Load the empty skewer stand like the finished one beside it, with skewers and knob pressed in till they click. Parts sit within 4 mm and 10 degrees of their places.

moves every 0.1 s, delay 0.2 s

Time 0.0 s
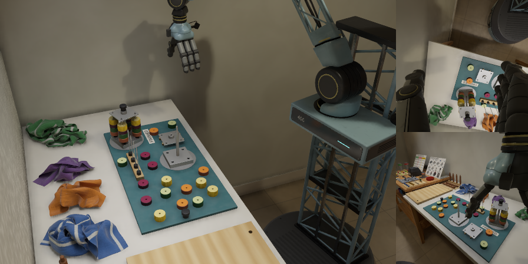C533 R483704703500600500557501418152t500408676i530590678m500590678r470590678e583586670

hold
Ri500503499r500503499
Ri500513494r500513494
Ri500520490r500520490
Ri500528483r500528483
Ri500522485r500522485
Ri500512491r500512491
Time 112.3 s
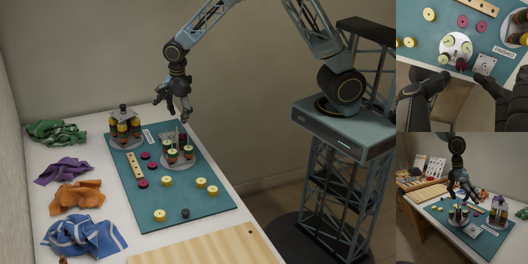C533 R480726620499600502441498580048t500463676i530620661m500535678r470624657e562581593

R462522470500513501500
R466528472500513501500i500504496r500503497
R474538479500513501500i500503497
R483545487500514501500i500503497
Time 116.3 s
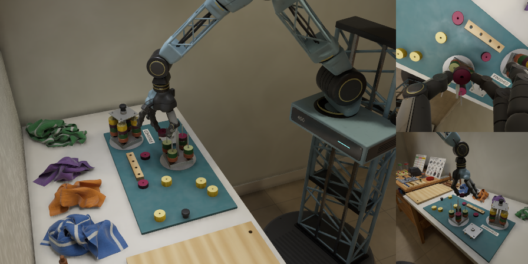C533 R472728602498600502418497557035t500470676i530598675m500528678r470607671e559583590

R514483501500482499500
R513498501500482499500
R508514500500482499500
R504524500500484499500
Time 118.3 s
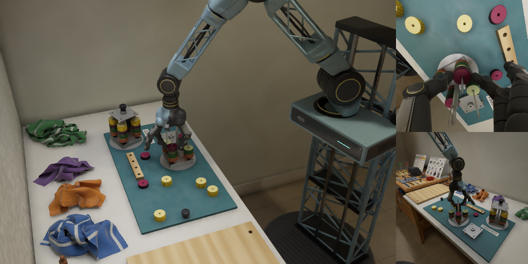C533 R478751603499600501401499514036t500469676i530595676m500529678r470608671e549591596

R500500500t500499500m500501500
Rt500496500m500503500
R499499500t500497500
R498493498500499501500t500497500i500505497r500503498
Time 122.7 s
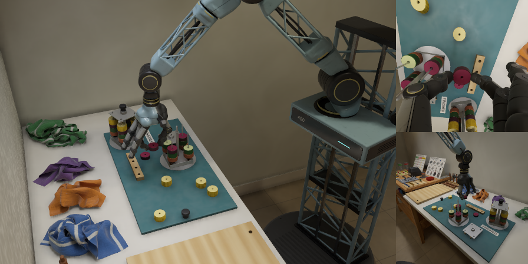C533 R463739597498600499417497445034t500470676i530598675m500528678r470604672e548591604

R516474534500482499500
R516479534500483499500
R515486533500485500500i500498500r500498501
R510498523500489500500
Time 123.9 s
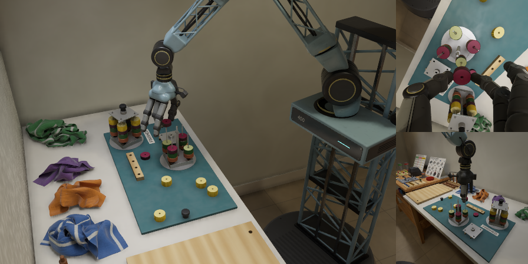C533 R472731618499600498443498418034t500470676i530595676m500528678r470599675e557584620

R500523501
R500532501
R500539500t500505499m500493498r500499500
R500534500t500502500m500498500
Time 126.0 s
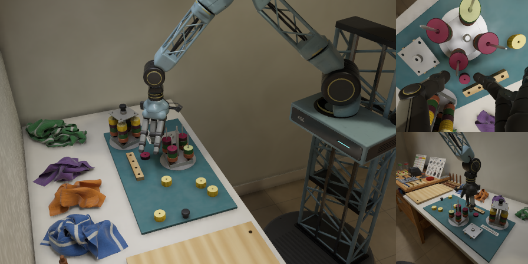C533 R462751618500600498487498401049t500462676i530625657m500535679r470622659e541600628

R485509500499481501500r500503497
R485509500499482501500
R485509500500482500500
R485509498500482500500r500503497
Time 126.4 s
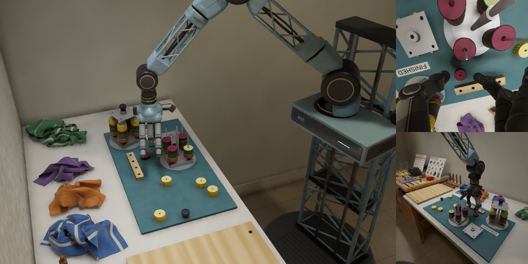C533 R455755618501600498514498401051t500462676i530625657m500536679r470621660e537607632

R486509499500483501500
R491510500500488501500
R495509500500493501500r500503497
R498507499500497500500
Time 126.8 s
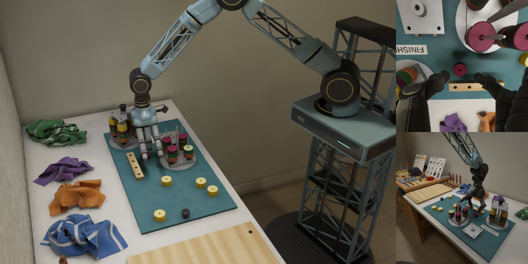C533 R449759618501600498539498408051t500462676i530625657m500536679r470619662e533613635

Rr500503497
R500500500r500506494
Rr500507494
hold
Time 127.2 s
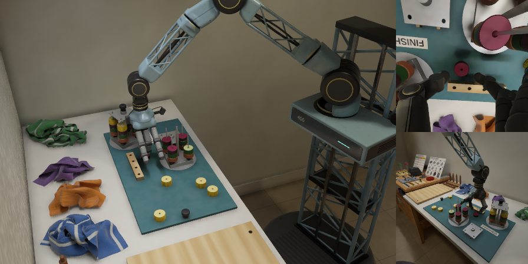C533 R448761618501600498543498410051t500462676i530625657m500536679r470618663e532615635

R500505500r500504497
R500512500r500503497
R500518500
R501521500t500502500m500498500
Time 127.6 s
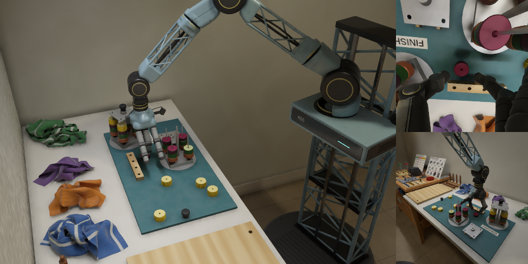C533 R449763618501600498542498410051t500462676i530625657m500536679r470623659e531616635

R501518500t500505500m500495500
R500512500t500509500m500491500
R500506500t500506500m500494500
Rt500506500m500494500
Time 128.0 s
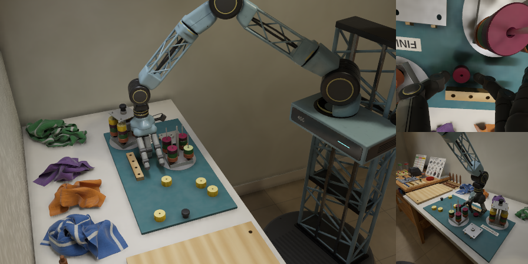C533 R449770618501600498543498410046t500464676i530625657m500533679r470625657e528620635

Rt500502500m500498500
Rt500504499i500498501m500494498r500498502
R501501499t500506498i500494505m500490497r500493506
R501494499499501500500i500493506
R501484499499503500500t500507498i500492506r500492506
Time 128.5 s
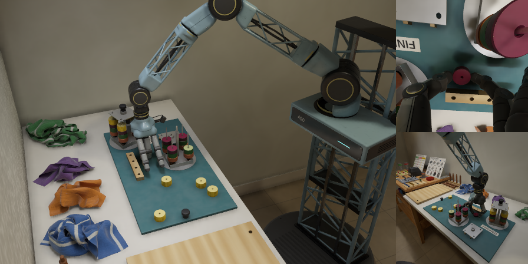C533 R448771618501600499542499409036t500469676i530623658m500528678r470624657e528620635

R500467500500506500500i500492506m500491497r500492506
R500454500500509500500i500492506r500492506
R499447499500511500500i500492505r500492505
R501446500500511499500i500492505r500492505
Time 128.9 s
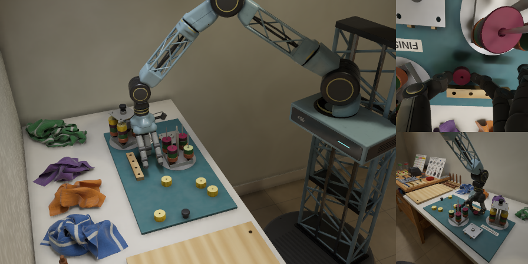C533 R449762618500600498537498407035t500469676i530614665m500527678r470614665e533612634

R505447499500511499500i500492505r500492505
R511449498500512499500i500492505r500492505
R525458495500512500500i500492504r500492505
R538470492500511500500
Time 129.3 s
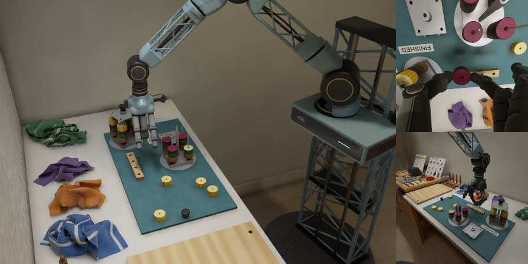C533 R450739617500600498521498402034t500469676i530604672m500527678r470605671e543599631

R548481491500511499500
R551488490500511499500i500496502r500499500
R552492490500511499500
R552492489500511499500
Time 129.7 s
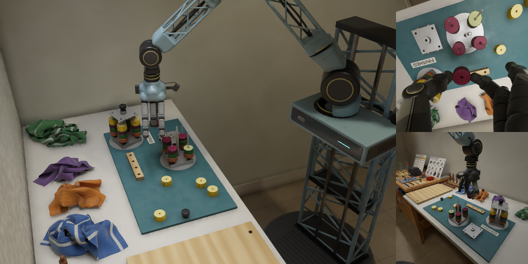C533 R466728614500600498504498400034t500469676i530597675m500527678r470598675e558585626

R550496490500511499500i500499500r500498501
R545503491500510499500
R531510494500508499500
R515514497500505499500
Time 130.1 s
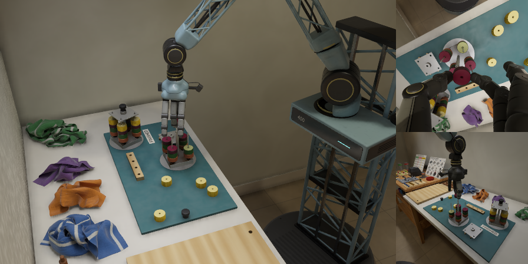C533 R488726610499600498488498401034t500469676i530594677m500527678r470597676e571575621

R504512499
R501506500
hold
hold
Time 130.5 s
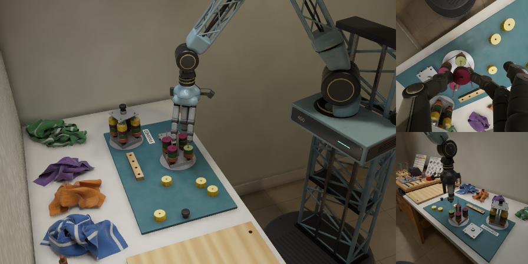C533 R494731609500600498482498402034t500469676i530594676m500527678r470596676e571575621

R500505501
R500511502
R501514501
R500515500
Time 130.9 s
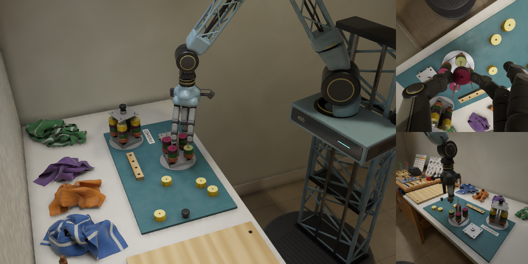C533 R494732609500600498482498402034t500469676i530594676m500527678r470596676e569576621

R500521500
R500528500
R500531500
R501530500t500505499m500493499
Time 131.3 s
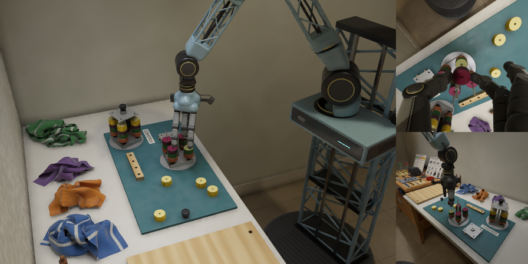C533 R494740610500600498482498402034t500469676i530594676m500527678r470596676e563580621

R501523500t500502500m500498500
R500515500t500499500m500501500
R500507500
Rt500499500
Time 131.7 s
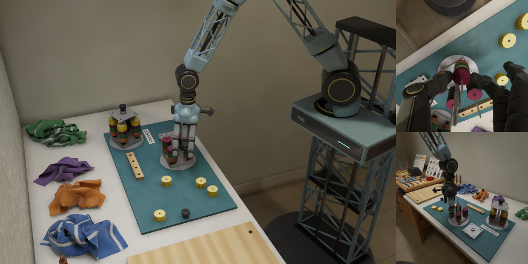C533 R494751610500600498482498402036t500469676i530594676m500528679r470596676e556585621

Rt500499500m500501500
Rt500496500m500503500
R500498500t500493500i500510495m500507500r500510495
R500488500t500495500i500517491m500506500r500517490
R500476500i500517491m500503500r500517490
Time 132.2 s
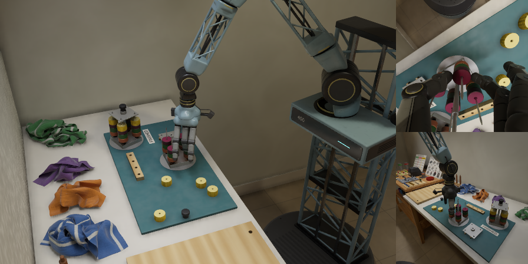C533 R494752610500600498482498402041t500466676i530595676m500530678r470596676e556586621

R501461498i500516489m500501500r500515490
R503453494500499500500i500514490r500513490
R509465481i500511491e528481495
R517487466500499499500t500499500i500507494m500501500r500505495e515490488
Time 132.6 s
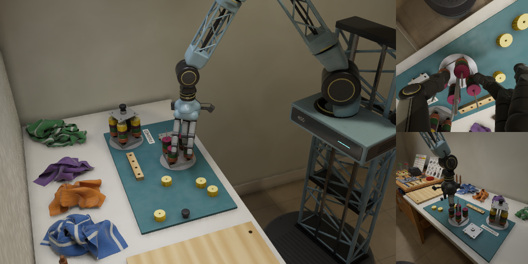C533 R494740609499600498482498402049t500462676i530615665m500535678r470616664e566578621

R521510457500499499500r500505496e500498481
R521523455500498500500i500505496
R522529456i500505496m500501500r500503497
R521529456r500504496
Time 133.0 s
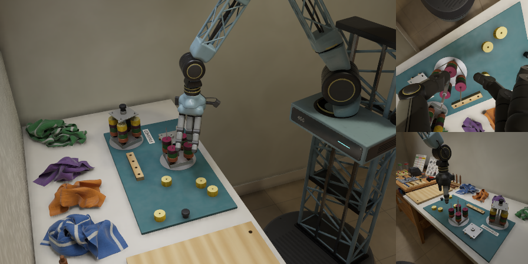C533 R501737595500600499484499401050t500462676i530620661m500536678r470620661e568576614

R522529456499499500500r500504496
R522529456r500503497
R521528459500498500500r500503497
R519526462
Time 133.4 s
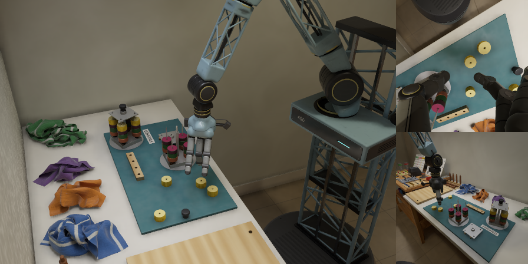C533 R511749576500600498485498401051t500462676i530624657m500536678r470620661e561580601

R514522472r500503497
R508516485r500503497
R503509494r500503497
Rr500503497
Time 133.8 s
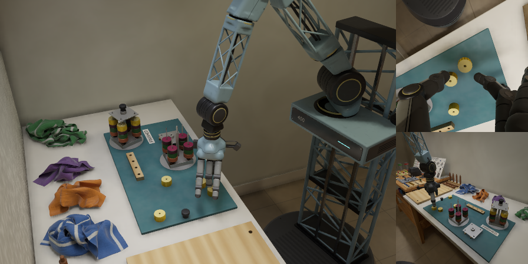C533 R518760563500600499487499401051t500462676i530625657m500536678r470618663e557585589

R500500500
hold
R500501501r500506495
R500506500r500506495
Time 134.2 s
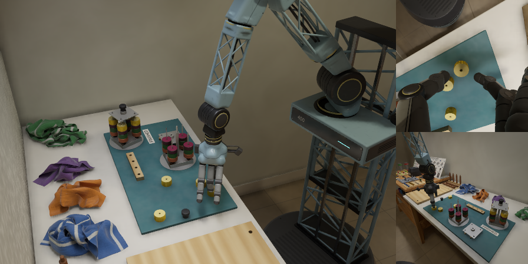C533 R518761562500600498487498401051t500462676i530625657m500536678r470616665e556586589

R501512500
R501518500r500505496
R501521500t500502500m500498500r500507494
R500517500t500505500m500495500
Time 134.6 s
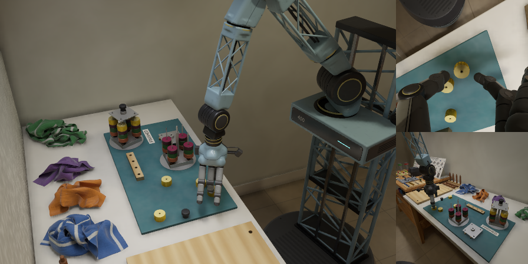C533 R518765562500600498487498401051t500462676i530625657m500536678r470618663e553589587

R500512500t500509500m500491500
Rt500505500m500494500
R501502500t500505500m500494500
Rt500501499m500498499
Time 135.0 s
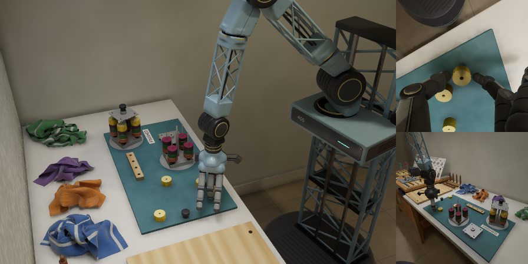C533 R518771562500600498487498401040t500467676i530625657m500530678r470625657e549593585

Rt500504499i500498501m500494498r500498501
R500500500t500506498i500494505m500490497r500494505
R500493501i500493506r500493506
R498483503i500492506r500492506
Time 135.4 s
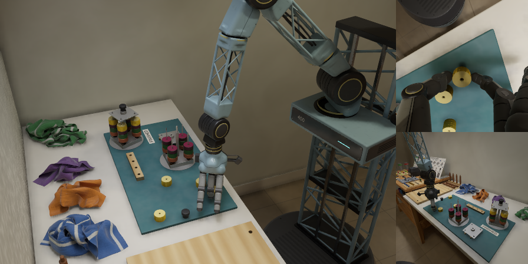C533 R518771562500600499487498401037t500468676i530622659m500528678r470622659e549593584

R494472512t500506499i500492506m500492498r500492506
R489466523i500492506r500492506
R485465532i500492505r500492505
R482468536i500492505r500492505
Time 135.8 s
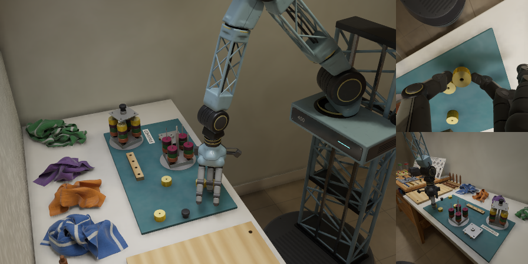C533 R516761567499600498487498401036t500468676i530613666m500528678r470613666e555586593

R481470537i500492505r500492505
R481470538i500492505r500492505
R481470539i500492504r500492504
R481470538
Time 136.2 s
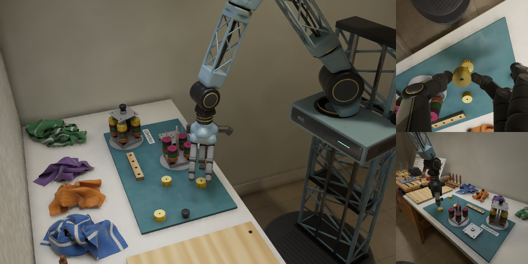C533 R508748582499600498487498401036t500469676i530603673m500528678r470603672e563579608

R481471538
R481471538i500496501r500496501
R482473536
R483477533
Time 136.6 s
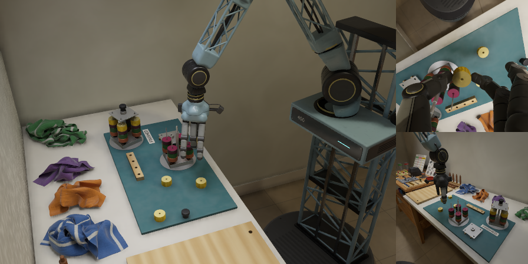C533 R500735598499600498487498401036t500469676i530597675m500528678r470597675e570575618

R488489525
R493501516
R497505507
R499502501500500500500
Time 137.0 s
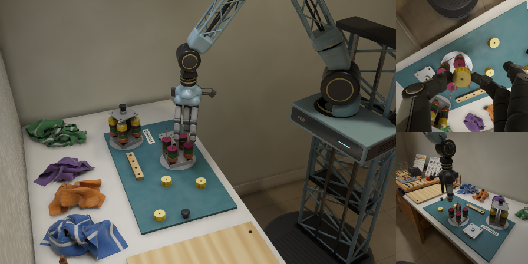C533 R495730609500600498487498401036t500469676i530594676m500528678r470594676e571575623

hold
R500500500
hold
hold
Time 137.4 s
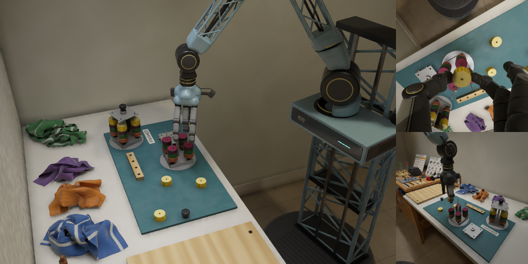C533 R494730609500600498487498401036t500469676i530594676m500528678r470594676e571575623

R500506500
R499512499
R499517499
R500518500
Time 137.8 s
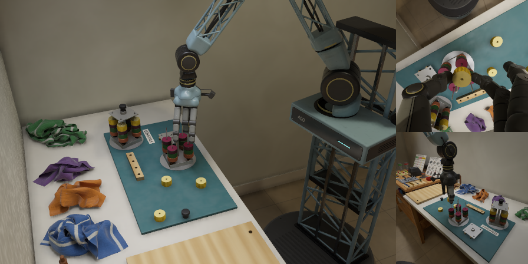C533 R494733609500600498487498401036t500469676i530594676m500528678r470594676e569577624

R501525500
R500531500t500504499m500494499
R500528500t500501500m500498500
R500518500t500499500m500501500
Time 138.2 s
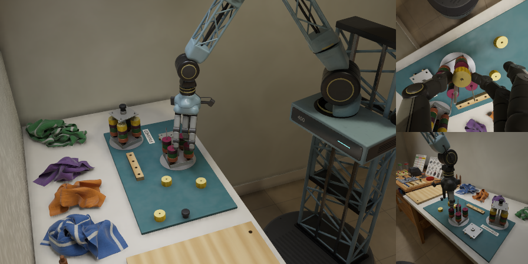C533 R494743609500600498487498401037t500469676i530594676m500528678r470594676e562581624

R501507500
R500502500t500499500
Rt500499500m500501500
Rt500497500i500504498m500504500r500504498
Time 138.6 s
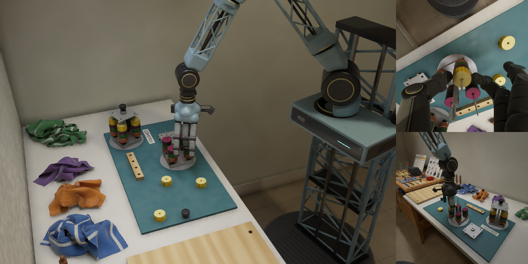C533 R494748609500600498487498401040t500467676i530594676m500530678r470594676e558584624

Rt500495500i500512494m500506500r500512494
R500492500500503500500t500496500i500516491m500504500r500516491
R500483500500506500500i500521488r500521488
R501471497500511500500i500514491r500514491
R503465493500515500500i500511492r500512492
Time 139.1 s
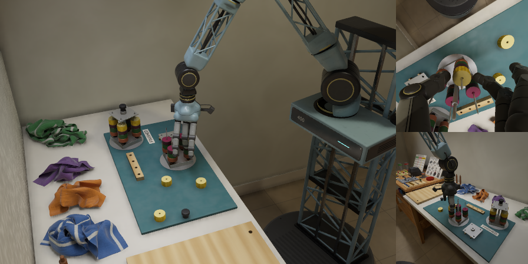C533 R494745609500600498483498401049t500463676i530610668m500535678r470610668e561582623

R506475483500518500500i500508494r500507494
R510494471500518499500m500501500r500506495
R512512465500518499500t500499500i500504497m500502500
R512521465501518500500r500502498
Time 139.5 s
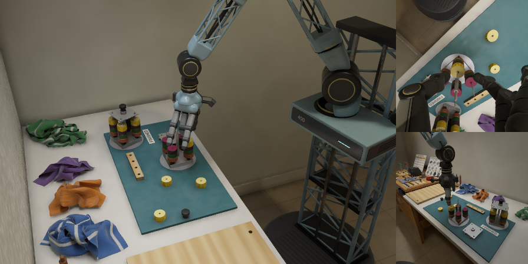C533 R497736603499600498460498409049t500463676i530623658m500535678r470623659e568576617

R512524466500518500500
R512525466500518500500t500499500
R512525468500518500500
R512525467500518500500
